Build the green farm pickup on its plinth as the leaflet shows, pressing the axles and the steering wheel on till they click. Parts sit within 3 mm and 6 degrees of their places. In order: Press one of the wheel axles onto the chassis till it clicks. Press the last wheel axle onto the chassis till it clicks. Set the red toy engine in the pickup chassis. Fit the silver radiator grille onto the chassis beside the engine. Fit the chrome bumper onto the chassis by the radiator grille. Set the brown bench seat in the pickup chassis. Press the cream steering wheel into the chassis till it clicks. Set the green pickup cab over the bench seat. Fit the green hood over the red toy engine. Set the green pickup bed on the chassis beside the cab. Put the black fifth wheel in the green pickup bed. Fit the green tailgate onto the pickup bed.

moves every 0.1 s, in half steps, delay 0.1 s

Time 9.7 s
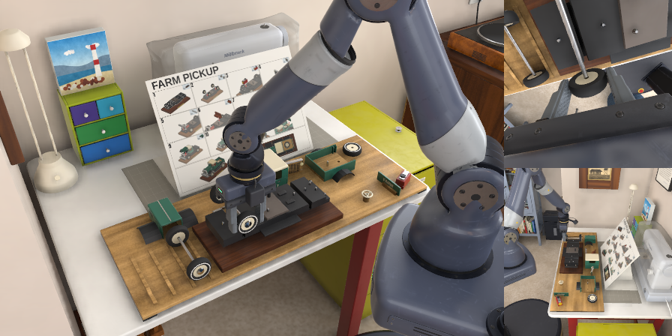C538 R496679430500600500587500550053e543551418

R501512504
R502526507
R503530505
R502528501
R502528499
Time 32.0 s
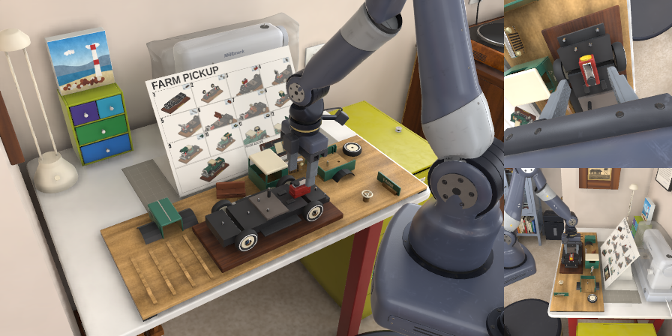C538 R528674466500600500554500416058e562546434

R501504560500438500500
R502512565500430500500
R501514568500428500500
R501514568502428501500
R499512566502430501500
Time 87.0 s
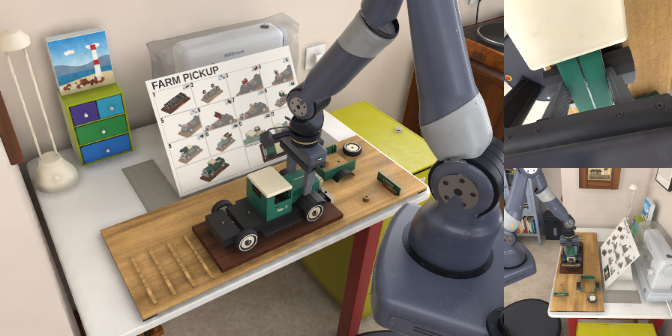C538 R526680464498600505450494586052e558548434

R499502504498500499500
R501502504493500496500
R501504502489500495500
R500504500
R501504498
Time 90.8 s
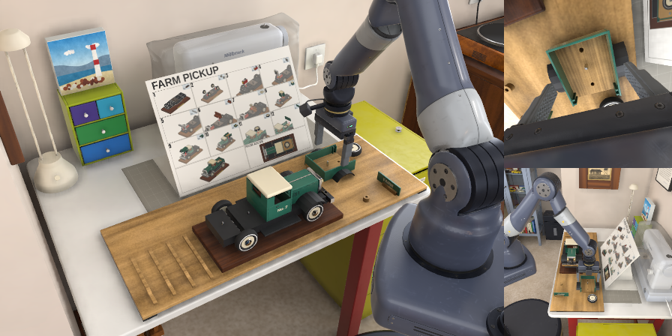C538 R553692510500600499450501587102e569563466

R501522498502500501500
R501518498
R501512498
R500506500
R500502500
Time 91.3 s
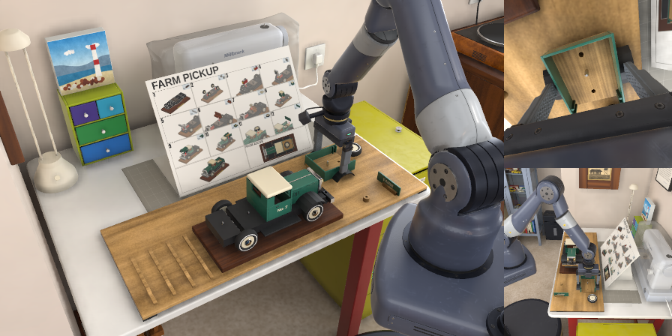C538 R553697509500600500450500587102e568566469

hold
R501498498500500500474
hold
hold
hold
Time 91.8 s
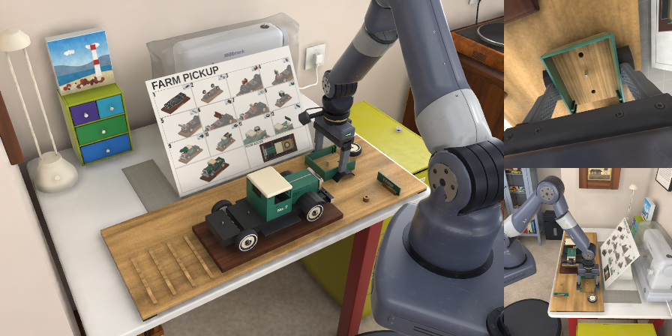C538 R552697509500600500450500587088e567566469

hold
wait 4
R500484500
R501466498
R494442492500508500500
R486424484500520500500
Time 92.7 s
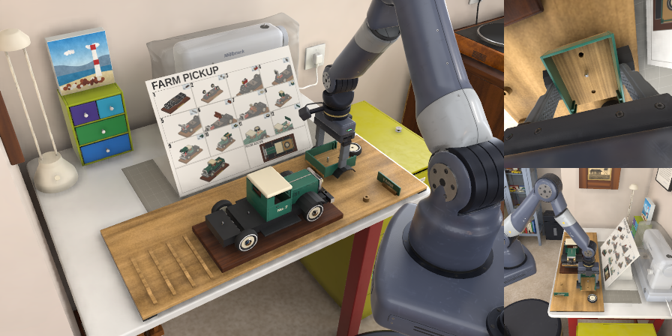C538 R552693509500600500451500587087e568564467

R471416468500540500500
R458420454500560500500
R452422448500568500500
R450426446498570499500
R450440446498572501500
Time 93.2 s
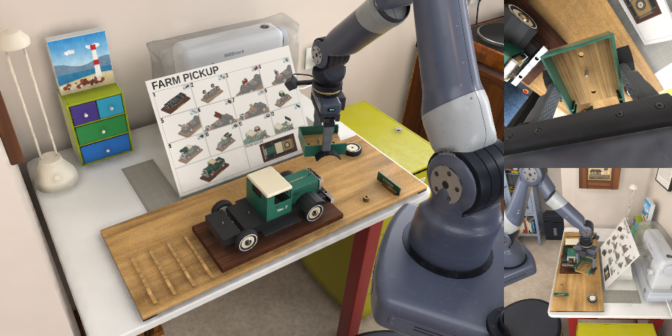C538 R544673500500600501491499600087e569551450

R448454445499574502500
R448466445500574500500
R450472446498572499500
R450478446499574502500
R450482446499574502500
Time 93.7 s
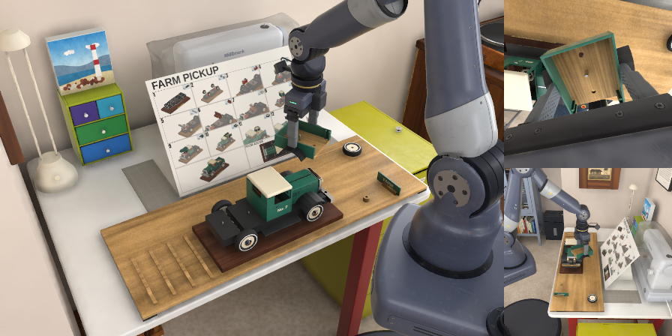C538 R528660484501600501562499578087e567545436

R450486446500572500500
R450492446498572499500
R452494448499572502500
R452494448499574502500
R450494446499572502500
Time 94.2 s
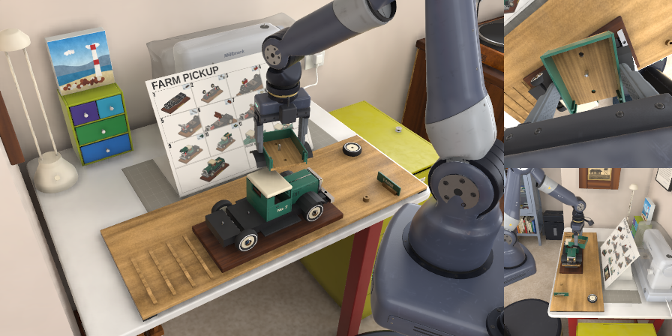C538 R516658471501600501596499527087e564544429

R450494446500572500500
R450494446498574499500
R452494448498572501500
R452494446499572502500
R452494446500572500500
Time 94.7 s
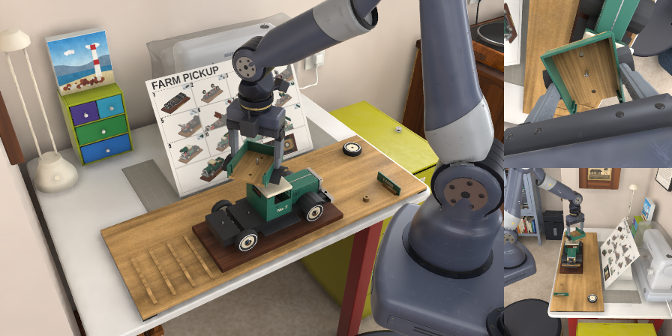C538 R501657456501600500591499460087e558545424

R454498448500568500500
R458508454499562502500
R473530468499544502500
R488554484500524500500
R495572495500510500500
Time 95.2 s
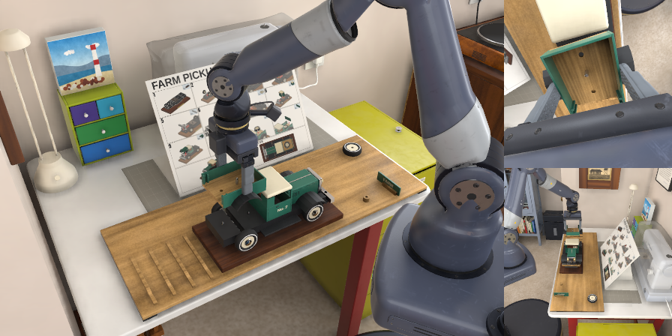C538 R489661443501600500553500415087e551547421

R500574500
R504560501
R504540501
R502516501
R502504501
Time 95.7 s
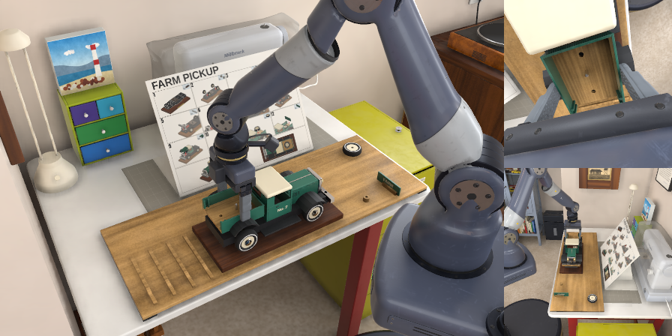C538 R489677443501600500551500414087e540554424

R502498501
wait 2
R504500501503502503500
R507504504505502503500
R507506504
R503506503502500501500
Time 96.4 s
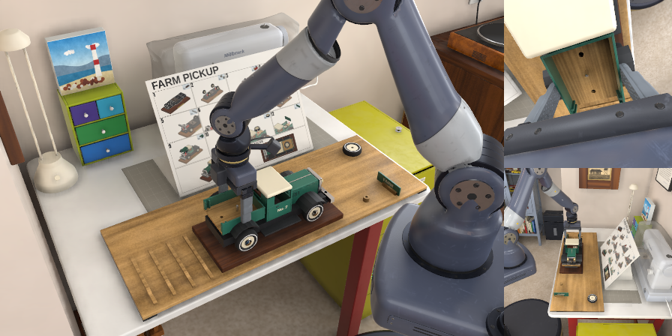C538 R489678443499600502550502413087e540554424

R504504499
hold
R502500499496500499500
R500502500494500498500
R499506502496500499500
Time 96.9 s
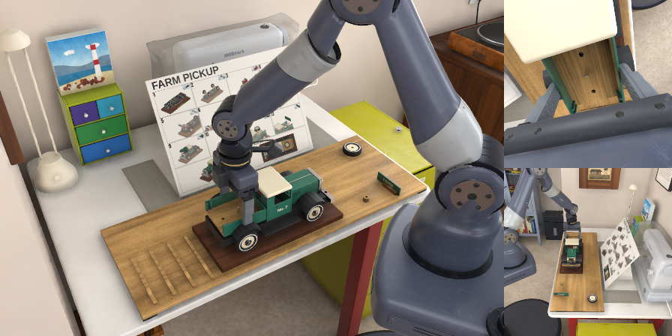C538 R490679443499600502550502413087e540555424

R501508502
R502510501
R502508501
hold
R502500501500500500500
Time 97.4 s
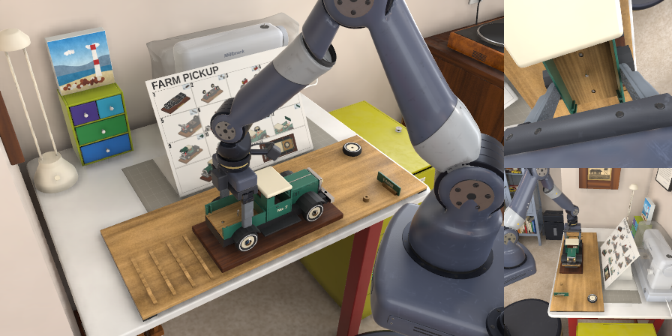C538 R490682443500600500550500413088e538556426

hold
hold
R502498501
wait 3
R500498500500500500510
R500498500500500500509
R502500501
hold
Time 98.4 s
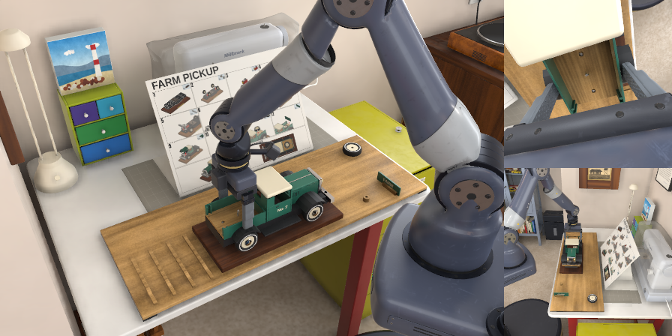C538 R490682443501600500550500413096e538556426

R502498501
R502488501
R502476501
R505456503
R510438509500498500500
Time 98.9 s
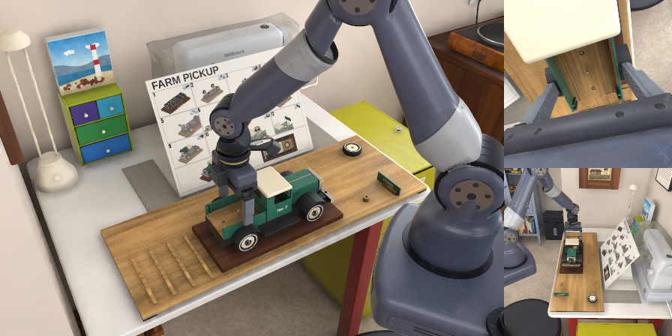C538 R490679444501600500550500413096e539555425

R522428520500494500500
R534434534500490500471
R552452553500486500500
R563476566500482500500
R571496575500480500500
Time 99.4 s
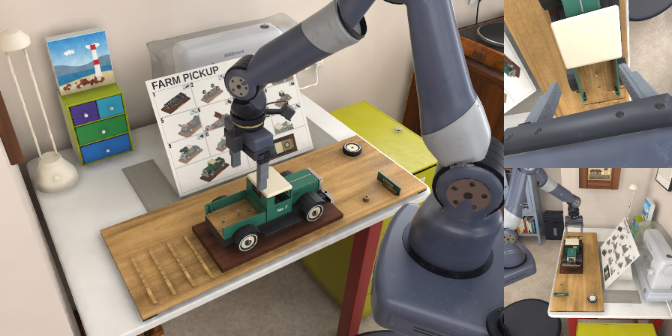C538 R499663453500600500557500418082e553547424

R575510578500480500500
R575518578500480500500
R573522577502480499500
R573528575502480499500
R573530575500480500500
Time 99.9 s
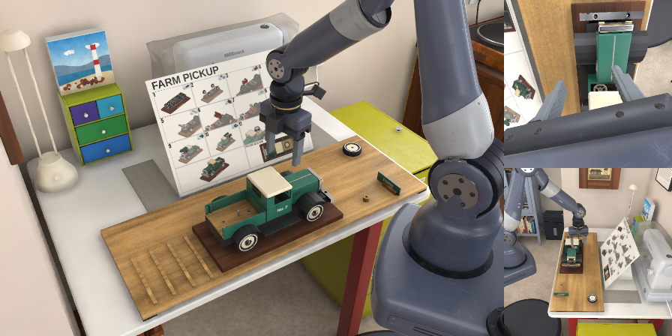C538 R519667474500600500572500431067e561546433

R573532575500480500500
R573532577502480499500
R573532577502480499500
R573532575502480501500
R571532575502480501500
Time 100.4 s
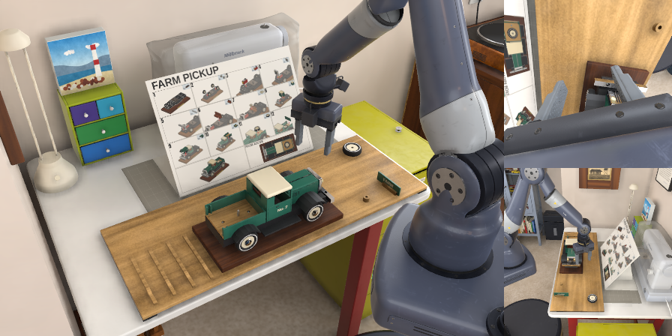C538 R539675494500600500584500446067e565551447

R573532577501480498500
R571532575501480498500
R573534575502480499500
R570532572502480501500
R570532572500480500500
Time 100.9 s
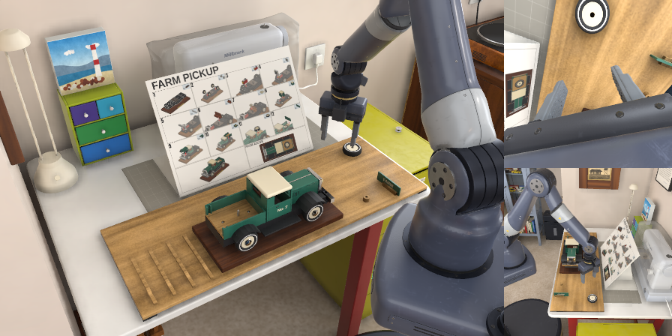C538 R559685515500600500593500463067e573559463

R558534561501484498500
R544538545502488499500
R524532525
R510522511500498500500
R503510503
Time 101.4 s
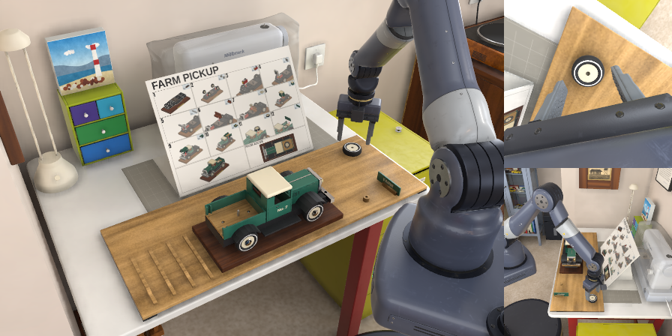C538 R571694528500600500596500474067e580569475

hold
hold
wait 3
R499498498
hold
hold
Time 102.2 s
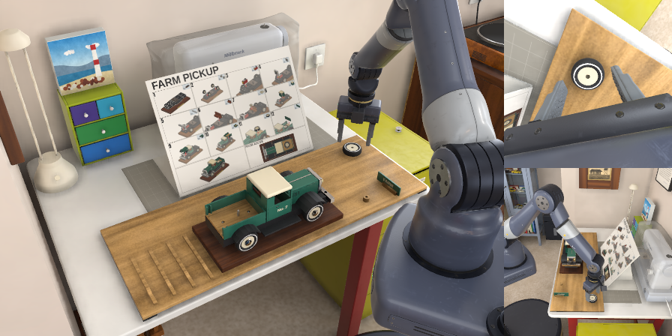C538 R572695528500600500597500474067e580570476

hold
R499508498
R499520496502500501500
R499526496
R501526498
R500522500
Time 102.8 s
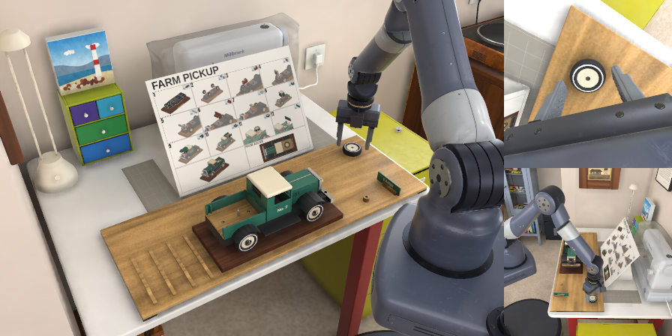C538 R571698527500600500597500474067e579572477

R500514500
hold
hold
R501498498501500498474
hold
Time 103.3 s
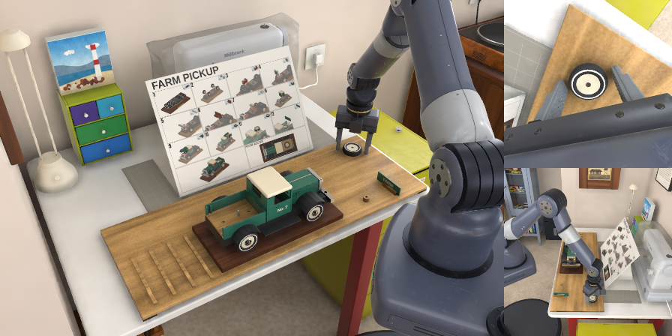C538 R571702527500600500597500474067e579574479

hold
hold
hold
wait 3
R499486498
R495472495
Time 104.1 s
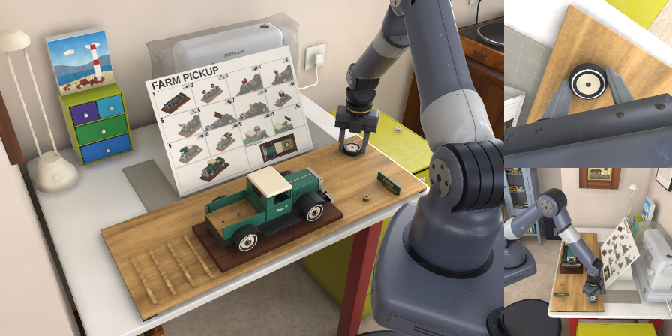C538 R571702527501600500597500474051e579574479

R484456481
R470446465
R452448446
R437454434
R431456426
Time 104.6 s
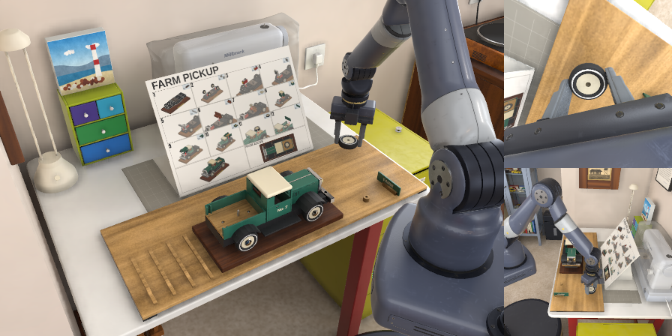C538 R566692522501600501597500474051e576565470

R431456426
R433458426
R433458426
R431458426
R431456426
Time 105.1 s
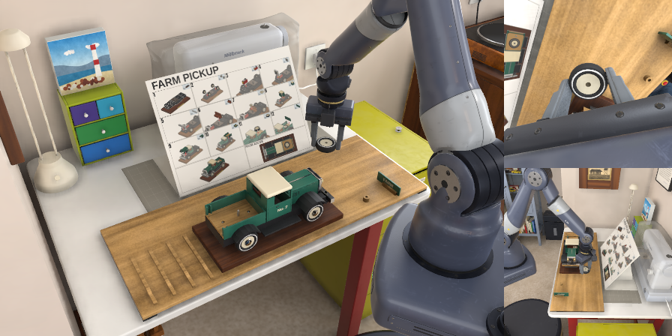C538 R545679500501600501597499474051e568554454

R433458426
R433458426498498501500
R429458425
R431460426
R427466423
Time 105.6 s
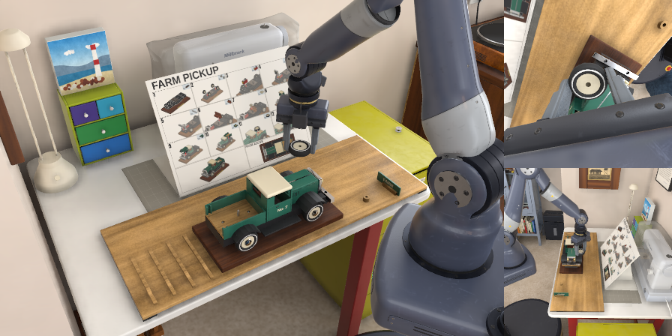C538 R528668482501600501597499475051e563547437

R427476423
R427486423
R427494423
R425498422
R429504425
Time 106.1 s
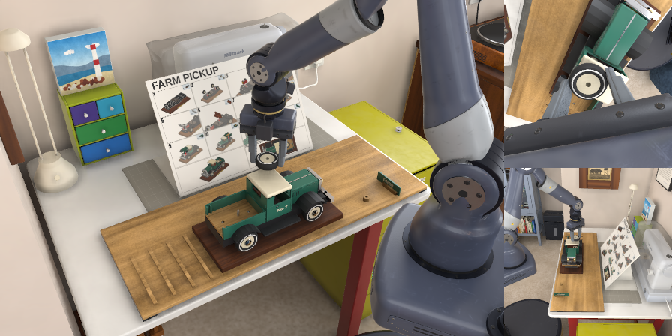C538 R508662461501600501597499475051e558545426

R442520437
R456540453
R476560475
R489568493
R500556500
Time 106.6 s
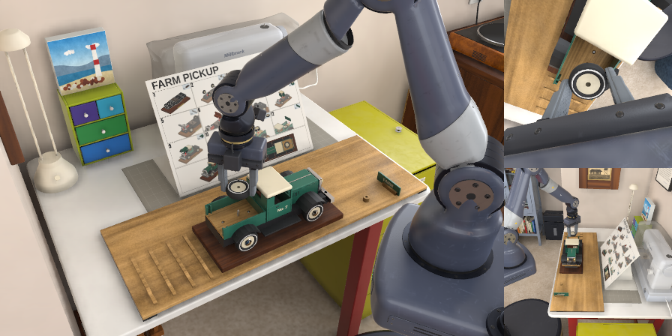C538 R492668445501600501597499475051e546550423

R502538501
R502516501
R502504501
hold
hold
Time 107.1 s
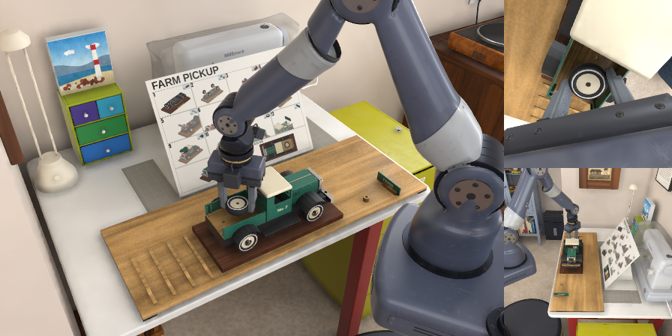C538 R491679444500600500597500475051e540555425

hold
hold
R503500503
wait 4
R502504501500502500500
R502508501
R502510501
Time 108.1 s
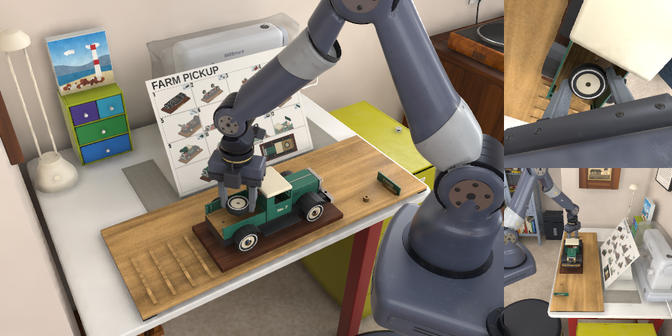C538 R491679445500600500597500475051e540555426

R502510499
R502510499
R502510501
R502510501
R502510501
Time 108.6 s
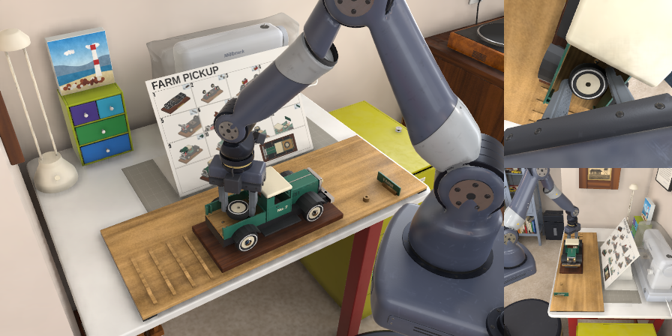C538 R491683445501600500597500474051e538556426

R502510501
R502506501
hold
hold
R500500500500500500510
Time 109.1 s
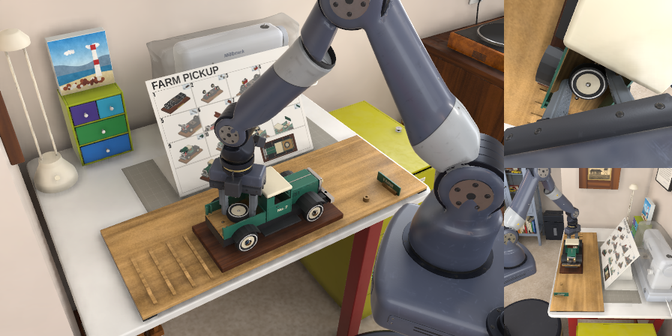C538 R492685445500600501597500474051e537557427

R500500500500500500508
hold
hold
R502496501
R502486501
R502470501
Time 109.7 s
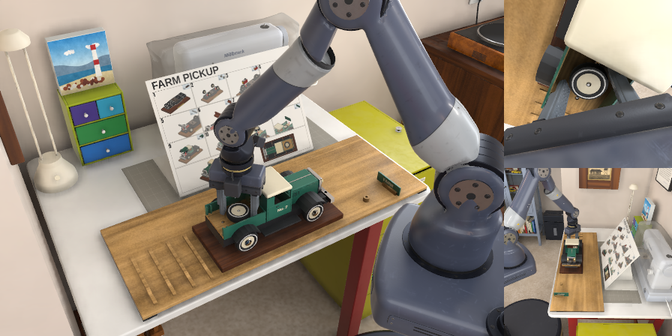C538 R491685445501600501597500474059e537557427

R502450499
R502432501
R504422501
R513428506500496500475
R531444514500492500500
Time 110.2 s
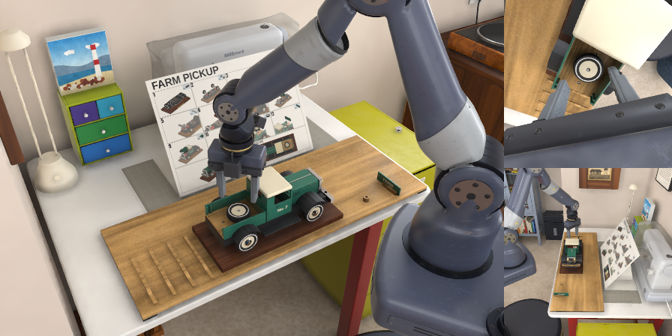C538 R492670445500600501597500474059e546550423

R554464524500488500500
R576486534500482500500
R590500542500478500500
R600506545500476500500
R598510544500476500500
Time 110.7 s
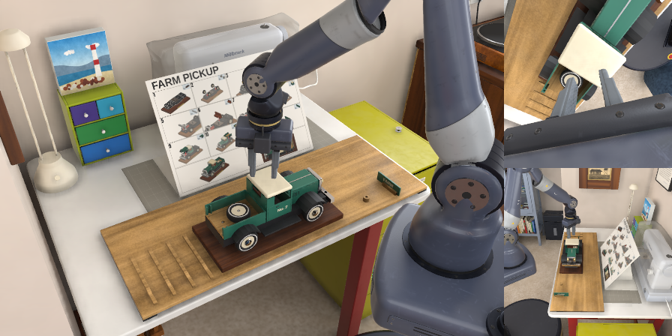C538 R508662452500600501599500488034e560544423

R598514544501476498500
R597518546501476498500
R597526546502476501500
R594530543502478501500
R596534544501478498500
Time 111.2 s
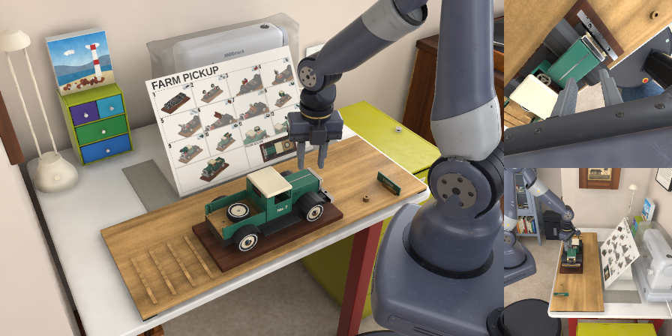C538 R534667464499600500599501510034e571541427

R594536543501478498500
R594538543502478499500
R596538544502478499500
R594538543501476498500
R594538543501476498500
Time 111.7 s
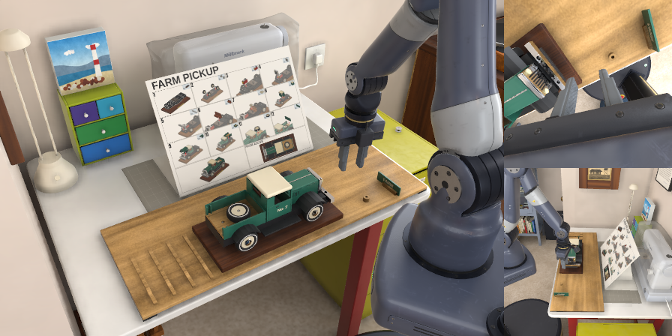C538 R558676474499600500596501529034e577544439

R592538543502478499500
R588540542502480499500
R571542535501484498500
R553542526501486498500
R529532514
